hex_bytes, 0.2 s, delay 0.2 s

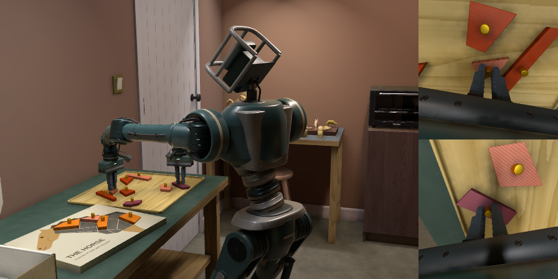R -138 585 1990, 0 100 -1, -97 0 26, 13. L -427 584 1919, -1 100 0, -51 0 -86, 13. Base. Camera 616, 0 20 98, 100 2 0

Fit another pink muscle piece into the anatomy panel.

80180079B800800800FFF80A7F97507FF8007E5FFF800800800
